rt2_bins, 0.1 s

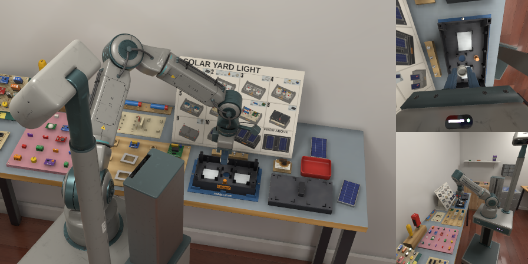R -131 -451 83, 1 1 -100, -31 95 1, 23. Base. Camera -643 791 1453, 32 -65 -69, -88 -47 3

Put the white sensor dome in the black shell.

0 126 128 118 128 128 128 212 128 128 128
